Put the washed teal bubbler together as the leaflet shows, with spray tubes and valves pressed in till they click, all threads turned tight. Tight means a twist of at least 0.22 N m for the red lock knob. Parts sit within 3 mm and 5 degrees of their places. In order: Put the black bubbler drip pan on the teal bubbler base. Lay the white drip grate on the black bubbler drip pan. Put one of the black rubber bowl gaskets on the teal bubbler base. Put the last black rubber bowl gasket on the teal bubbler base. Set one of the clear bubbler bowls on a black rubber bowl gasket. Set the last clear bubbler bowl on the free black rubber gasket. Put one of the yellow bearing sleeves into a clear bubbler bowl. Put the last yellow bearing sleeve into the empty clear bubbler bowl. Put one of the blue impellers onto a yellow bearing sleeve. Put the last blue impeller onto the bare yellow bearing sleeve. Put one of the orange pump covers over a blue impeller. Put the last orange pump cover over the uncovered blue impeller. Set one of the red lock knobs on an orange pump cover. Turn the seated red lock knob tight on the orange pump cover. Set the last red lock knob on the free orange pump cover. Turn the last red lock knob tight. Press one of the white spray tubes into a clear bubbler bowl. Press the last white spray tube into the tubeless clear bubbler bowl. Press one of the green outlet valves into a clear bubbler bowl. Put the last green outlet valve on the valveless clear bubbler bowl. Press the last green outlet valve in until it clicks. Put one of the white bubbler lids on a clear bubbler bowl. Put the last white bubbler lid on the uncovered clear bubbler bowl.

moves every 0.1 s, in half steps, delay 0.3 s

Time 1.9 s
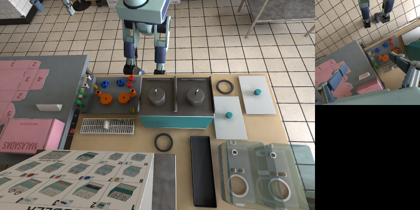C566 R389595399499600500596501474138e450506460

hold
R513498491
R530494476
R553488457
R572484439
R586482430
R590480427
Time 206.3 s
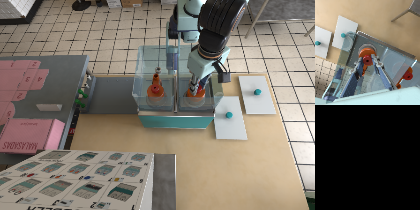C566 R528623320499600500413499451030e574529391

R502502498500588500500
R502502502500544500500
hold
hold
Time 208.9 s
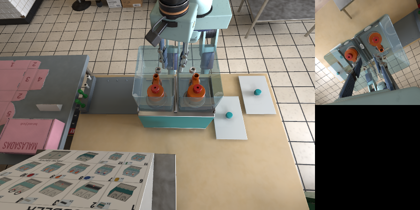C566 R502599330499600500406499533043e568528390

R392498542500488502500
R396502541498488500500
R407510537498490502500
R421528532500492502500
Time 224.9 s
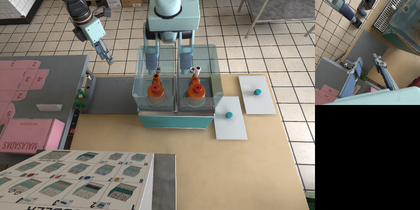C566 R432626363501600500574499433040e497515405

R411572524498518502500e430558457
R413570523498518502500
R413572525500518502500
R413570525500518502500
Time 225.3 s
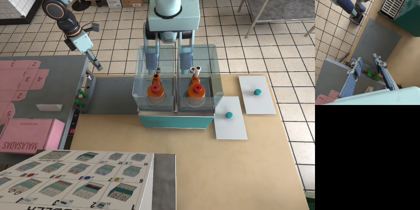C566 R412642369501600500564499423040e483526393

R419566522498518502500
R434554519498514502500
R452538514498510502500
R476518505
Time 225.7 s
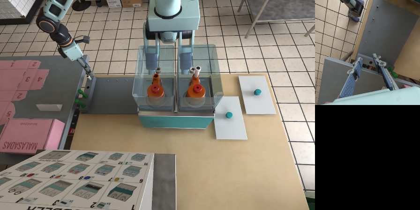C566 R393658375501600500553500415040e466540387

hold
hold
hold
hold
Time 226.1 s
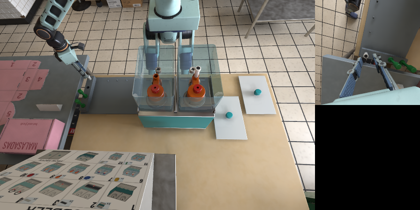C566 R382667378500600499546499411040e456549387

hold
R499518504502500500500
R498538511
R498546509
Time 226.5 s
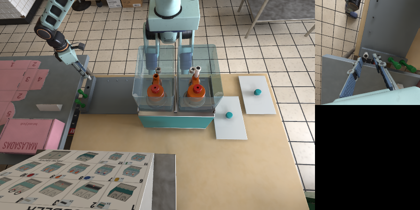C566 R382667378500600499546500411040e456549387

R501542504
R500532500
R500522500
hold
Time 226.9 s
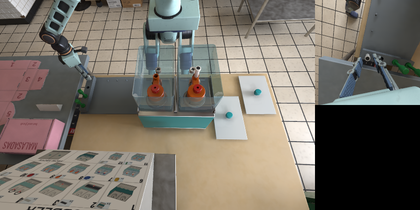C566 R382675380500600500546500411040e454552386

R500502500
hold
hold
R500500500500500500460
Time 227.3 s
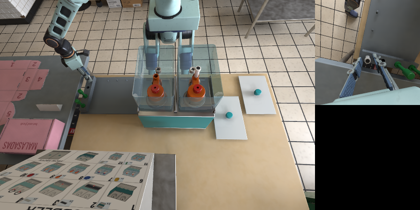C566 R382679380500600500546500411040e452555386

hold
hold
hold
hold
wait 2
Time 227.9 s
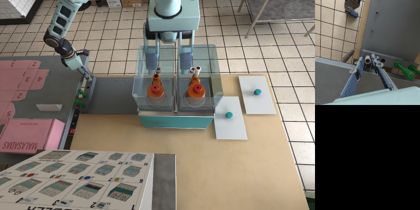C566 R382679380500600500546500411022e452555386

hold
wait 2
R500482500
R502462500e516482497
R502450500
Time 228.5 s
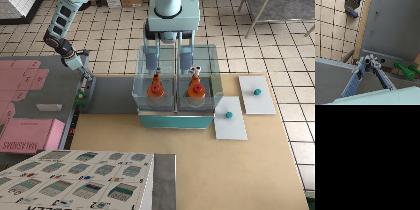C566 R382679380500600500546500411018e452555386

R504450497
R511442494500496500500
R527432491502492500500
R549430482502486500500
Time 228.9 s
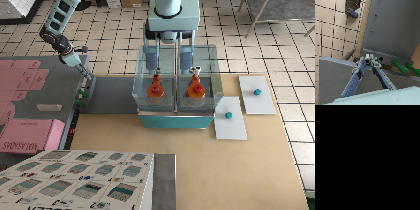C566 R382672380500600500546500411018e455552386

R570430470500480498500
R581428466500478498500
R585426467502476500500
R585430467502476500500
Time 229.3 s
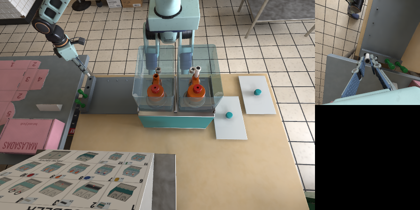C566 R388658377499600500551501414018e463541387

R585428465502476498500e573452528
R583428465502476498500e567458532
R583428465500476498500e563458541
R585426465500476498500
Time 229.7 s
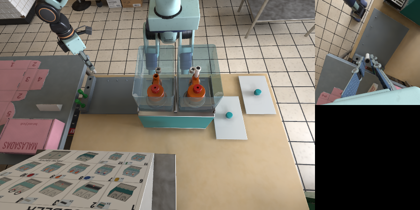C566 R406642370499600500566501425018e480527393

R583428465502478498500
R585428465502476498500
R585428465500476498500
R583428465500476498500
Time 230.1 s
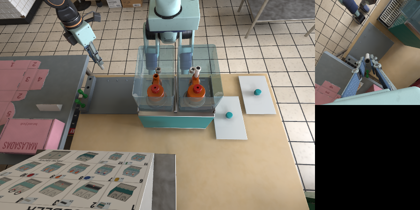C566 R422628364499600500577501436018e494518402

R583428465500476498500
R583430465502476500500
R583428465502476500500
R585432465500476498500
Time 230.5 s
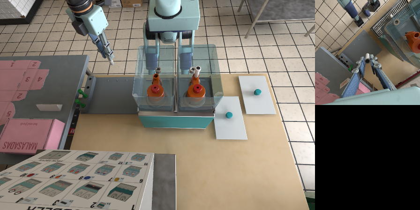C566 R443610355499600500588500452018e502511414

R585442467500476498500
R583466465500476498500
R577496466500478498500
R568530470500482498500
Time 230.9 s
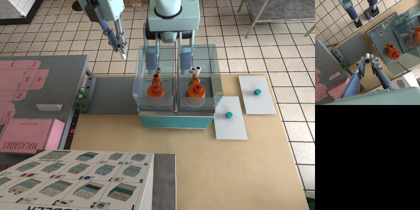C566 R461595347499600500595501469018e505508422

R559554476500484500500
R547564481500486500500
R537560482500488500500e520508478
R528548486498492498500e518506480
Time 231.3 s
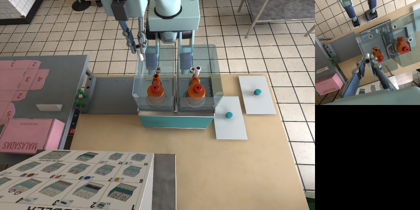C566 R478593340500600500599500485018e508508422

R523540491498494498500e511506486
R513522495
R504506499500498500500
hold
